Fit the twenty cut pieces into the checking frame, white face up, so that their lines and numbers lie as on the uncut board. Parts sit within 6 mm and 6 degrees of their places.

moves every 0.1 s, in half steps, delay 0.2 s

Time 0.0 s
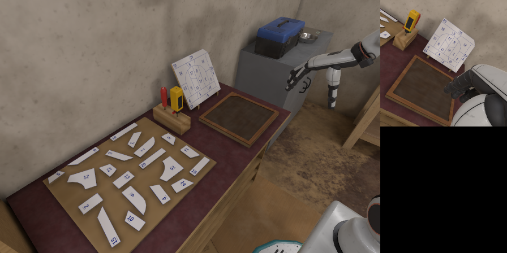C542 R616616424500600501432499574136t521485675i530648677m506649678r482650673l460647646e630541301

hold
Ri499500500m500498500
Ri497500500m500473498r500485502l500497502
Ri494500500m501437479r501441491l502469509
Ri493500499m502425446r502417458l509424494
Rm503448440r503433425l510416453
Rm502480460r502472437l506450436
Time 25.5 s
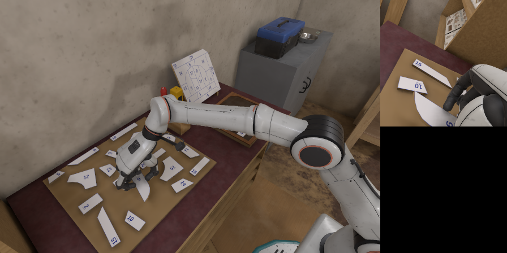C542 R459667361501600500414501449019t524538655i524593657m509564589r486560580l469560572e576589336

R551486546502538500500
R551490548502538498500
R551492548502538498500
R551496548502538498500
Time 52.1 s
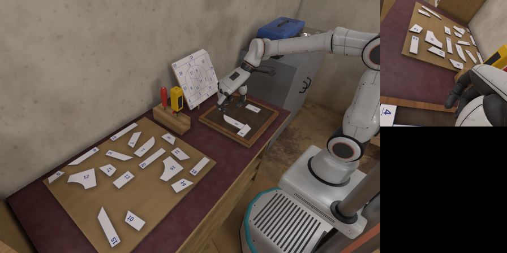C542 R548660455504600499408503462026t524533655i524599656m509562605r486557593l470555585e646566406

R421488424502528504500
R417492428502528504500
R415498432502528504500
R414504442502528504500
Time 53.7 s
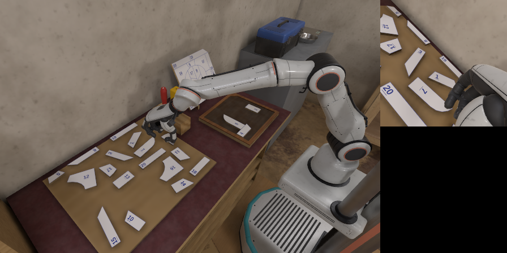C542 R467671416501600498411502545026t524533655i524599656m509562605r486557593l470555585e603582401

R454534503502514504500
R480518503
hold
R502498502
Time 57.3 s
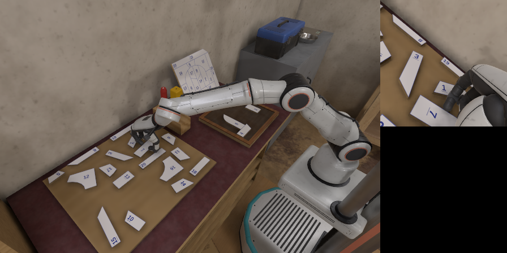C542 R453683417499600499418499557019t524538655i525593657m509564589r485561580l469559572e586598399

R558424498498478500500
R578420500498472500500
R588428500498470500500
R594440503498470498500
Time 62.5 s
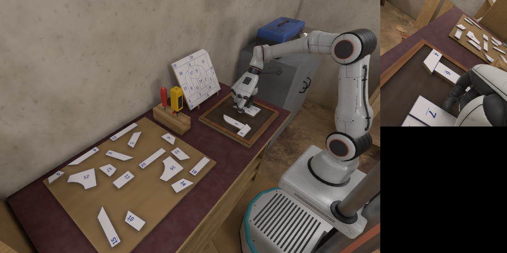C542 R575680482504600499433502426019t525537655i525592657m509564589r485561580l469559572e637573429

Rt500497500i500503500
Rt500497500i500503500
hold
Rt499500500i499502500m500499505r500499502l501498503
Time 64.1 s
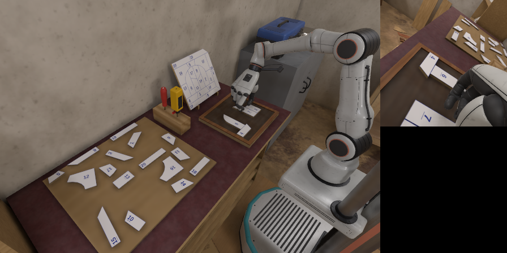C542 R575675481504600499431502428022t524536655i524598656m509562605r486557593l469555584e638572427

R479424490498538498500t500505498i501495498m500500497r500501497l501501498
R469430490498538500500t500499500i500499500m500501500r500501500l501500500
R463436489498536500500t500503499i500496499m500500498r500500499l500500499
R469452490498528500500t500499501i500500501m500500502r500500502l500499501
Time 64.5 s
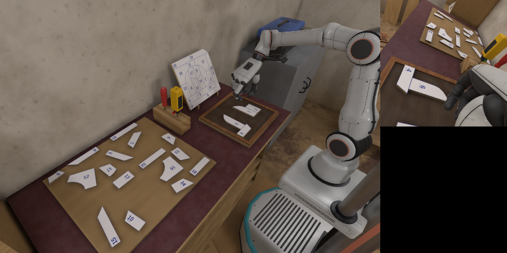C542 R571659480505600496414503449016t524540654i524594655m509562604r486557592l470556583e643568419

R476468492498520500500t500502500i500498500m499500500r499500500
R488484495t500499501i500501501m500500502r500500501
Rm500500501
R502500500
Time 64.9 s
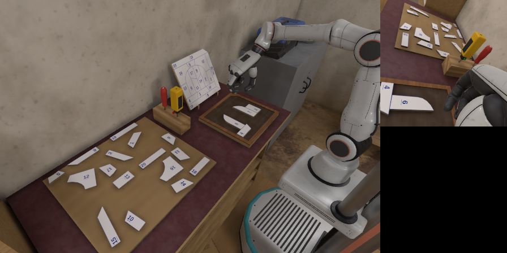C542 R564649478505600493406503467016t524540654i524593656m509562605r486557593l470555584e645567413

hold
hold
hold
B500503500
B499512500
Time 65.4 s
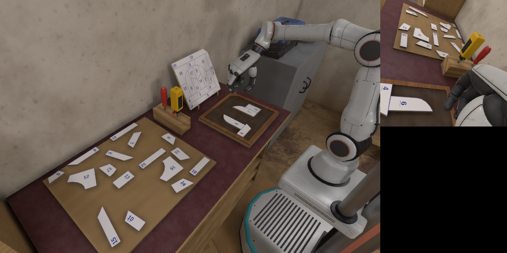C542 R564649478505600493406502466017t524539655i524594656m509561606r486557594l470555584e645567413

B497524500
B495536500
B494546499
B493555499
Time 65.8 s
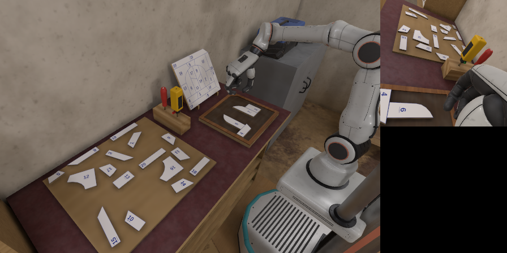C542 R560649473504600493406502466017t524539655i524594656m509561606r486557594l470555584e642567409

B493560500
B492562500
B492563499
B492562499
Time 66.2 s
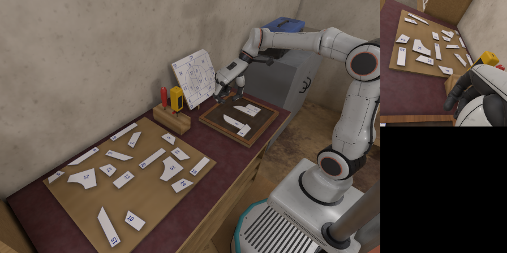C542 R544649454505600493406502466017t524539655i524594656m509561606r486557594l470555584e627567392

B493558500
B494550500
B495541500
B496529500
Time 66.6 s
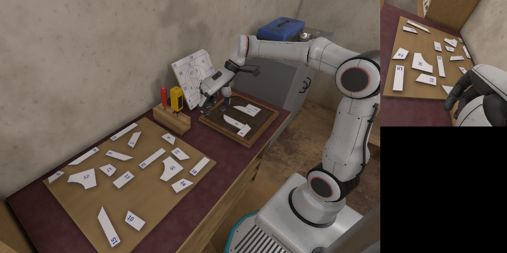C542 R527649434505600493406502467017t524539655i524594656m509561606r486557594l470555584e610567371

B498518500
hold
hold
hold
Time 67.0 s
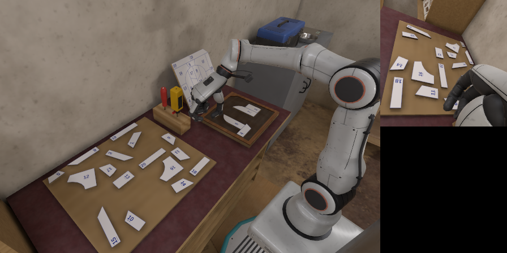C542 R519649426505600494406502467017t524539655i524594656m509561606r486557594l470555584e601567361

hold
hold
hold
R488492495500506500500
R473484490500514500500
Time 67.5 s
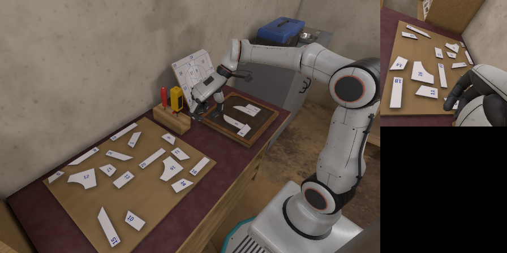C542 R520649426505600493406502467017t524539655i524594656m509561606r486557594l470555584e601567361

R455476487498524500500
R441470484498534500500
R435466483498538500500
R433466485500538502500
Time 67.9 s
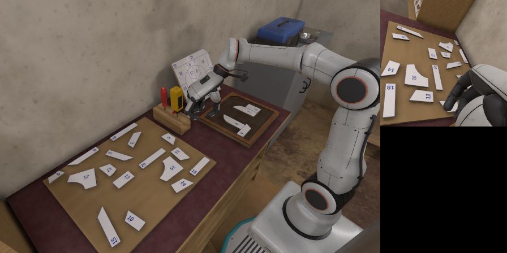C542 R514646425504600492403502477017t524539655i524594656m509561606r486557594l470555584e601566359

R428470493500538502500
R428474499498538502500
R427478505498538502500
R427480511500540504500
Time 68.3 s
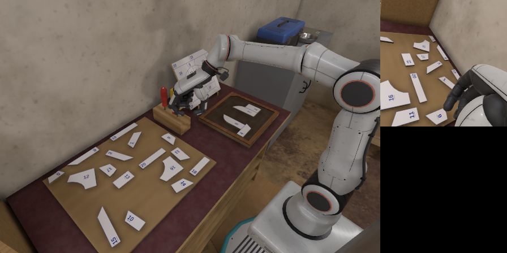C542 R499640421503599489400503505017t524539655i524594656m509561606r486557594l470555584e600566357

R427484517502540504500
R428488523500538504500
R428492527500538504500
R430496529500538504500
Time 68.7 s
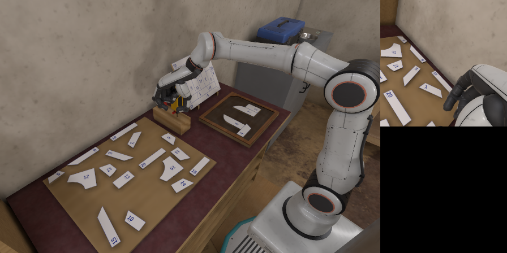C542 R482636423498599486406503533017t524539655i524594656m509561606r486557594l470555584e595567359

R428498527502538504500
R430502525502538504500
R428508521502540504500
R429514517502540502500
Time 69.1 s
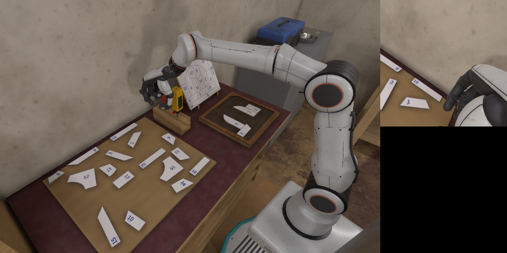C542 R466635429493599485419503558017t524539655i524594656m509561606r486557594l470555584e585571363

R427518507502538504500
R430524497502538504500
R437530481502540504500
R444536468502540504500
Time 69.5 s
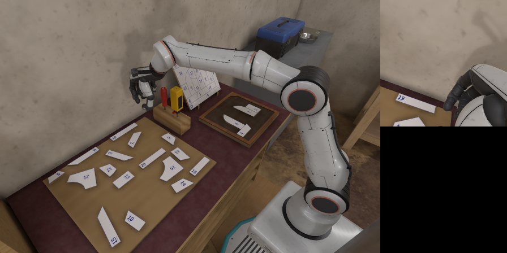C542 R450638432487598487439502579017t524539655i524594656m509561606r486557594l470555584e573576366

R453540455502538504500
R462544447502538502500
R468546446502538502500
R474548444500538502500
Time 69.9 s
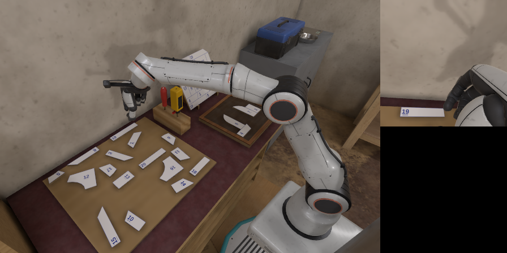C542 R437645426481598491464502593017t524539655i524594656m509561606r486557594l470555584e562582364

R480554446500538502500
R482556449502538504500
R486562451502538502500
R491564455500538502500
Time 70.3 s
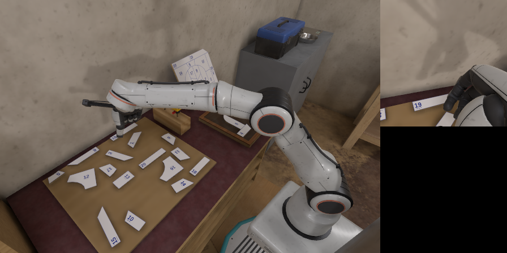C542 R430656414478597497492501600017t524539655i524594656m509561606r486557594l470555584e553588359

R494568466500536502500
R496568474502534502500
R499560484502526502500
R503544492500514500500
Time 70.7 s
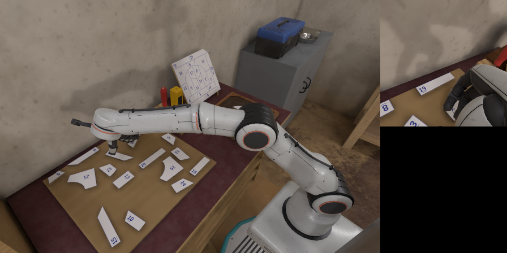C542 R427670405475597504521501598017t524539655i524594656m509561606r486557594l470555584e543597354

R504522498498506500500
hold
hold
hold
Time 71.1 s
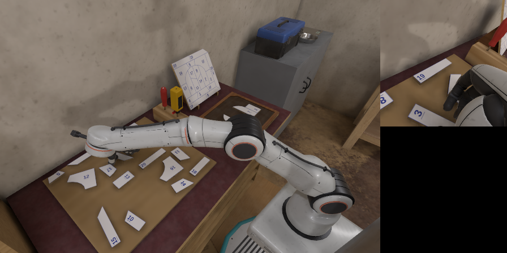C542 R427680403475597508534501594017t524539655i524594656m509561606r486557594l470555584e538603353

hold
hold
hold
R504498500
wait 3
R500500500
R498502498
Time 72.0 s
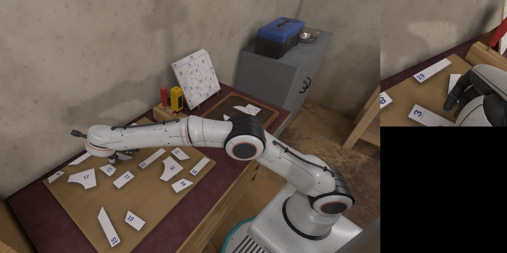C542 R427680403475597508534501594017t524539655i524594656m509561606r486557594l470555584e538603353

R498504498
R500506498
R502508500
R502508500
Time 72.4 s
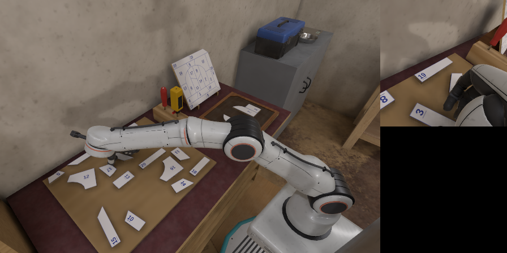C542 R426681403475597508534501594017t524539655i524594656m509561606r486557594l470555584e537604353

hold
hold
Rt500503500i500497500
Rt500509500i500492500
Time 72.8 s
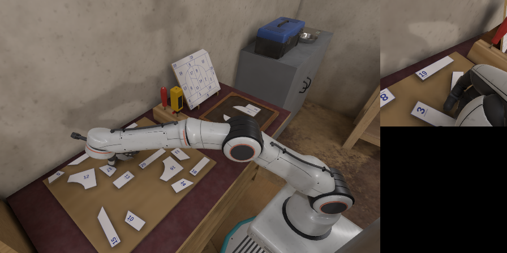C542 R426683403475597508534501594017t524539655i524594656m509561606r486557594l470555584e537605353

R502500500t500501500i500499500
Rt501504498i501496498m500500497r500500498l500501498
Rt501499499i501497499m500500499r500500499l500501500
Rt500505498i501492498m500500497r500500497l501501498
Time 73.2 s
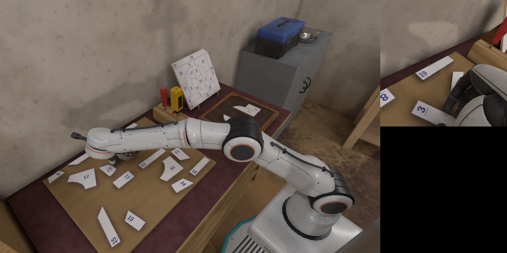C542 R426683403475597508534501594011t524544655i525590656m509561605r486557594l470555584e537605353

Rt501510496i502488495m500500495r500500496l501501496
Rt501512495i502488494r500500496
Rt501514494i502487494m500500495r500500496l501501497
Rm500500496r500500496l501501497
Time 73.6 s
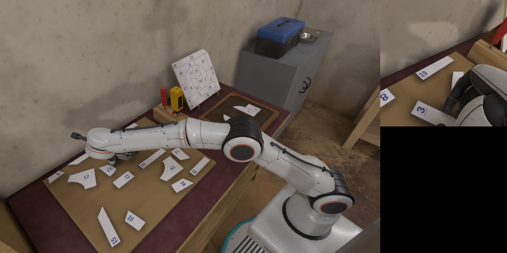C542 R426683403475597508534501594010t525543654i525588656m509562600r486557589l470557580e537605353

Rt501514495m500500496r499501496l500501497
Rm500500496r499501496l500501497
Rm500500496r500501496l500501497
R504496500m500501496r500501496l500501497
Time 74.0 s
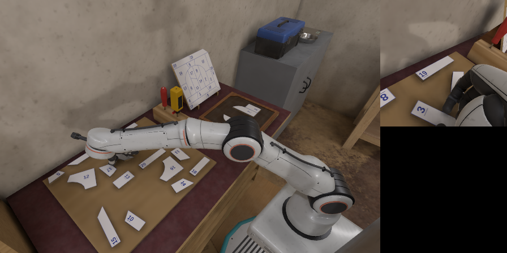C542 R426683403475597508534501594010t525544655i525588656m509562595r486558585l470558576e537605353

R506480500
R514460503m500502498r499502498l500501498
R535438509
R561430516
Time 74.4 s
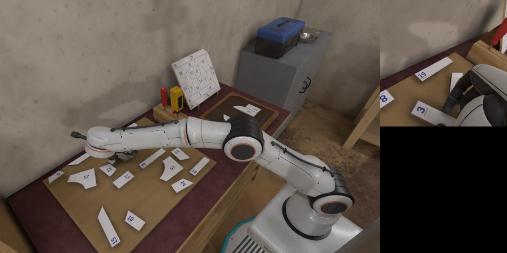C542 R426681403475597508534501594010t525544655i525588656m509563590r486559580l469559573e537604353

R580436524
R594454527
R600468527
R604474530500502498500
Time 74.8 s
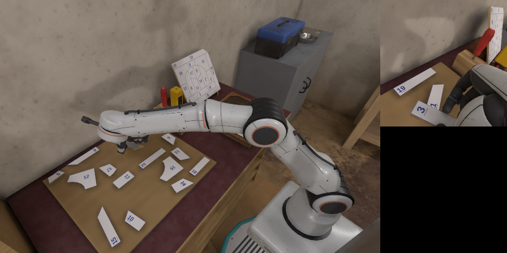C542 R440668407475596508534501594011t525544655i525588656m509564589r486560580l469560572e548591354

R604480530500506498500
R604486530500508498500
R604488532500508498500
R604490532500508498500
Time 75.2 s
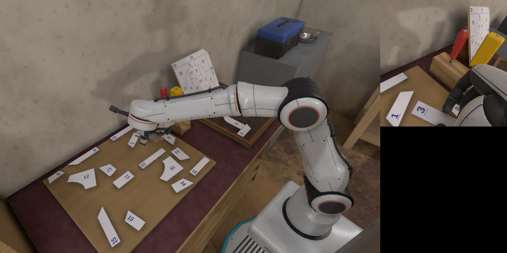C542 R462663414474596508536502593011t525544655i525588656m509564589r486560580l469560572e567577354

R604490532500508498500
R606490534502508498500
R604488536502506498500
R604486536500506498500
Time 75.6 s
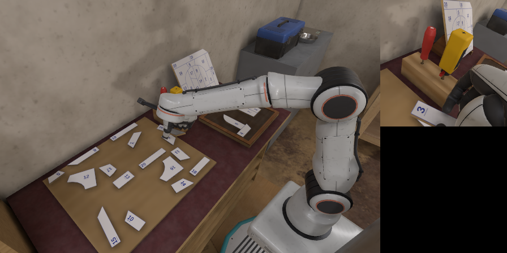C542 R484661421475596509540502592011t525544655i525588656m509564589r486560580l469560572e583569353

R602484537500508498500
R599484539500508498500
R597486541500508498500
R597488545500508498500
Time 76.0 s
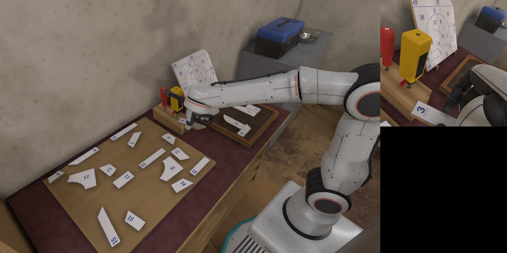C542 R506658429475596511544502590011t525544655i525588656m509564589r485560580l469560572e599566350

R597492549502508498500
R594496553502508498500
R592502555502508498500
R592506555502508498500
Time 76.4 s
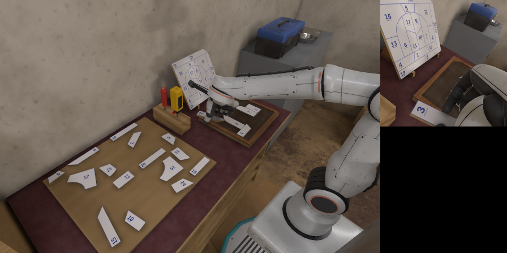C542 R527656439475596512549502587011t525544655i525588656m509564589r485560580l469560572e611565345

R592510555502508498500
R590512555502508498500
R590516557502508498500
R590520557502508498500
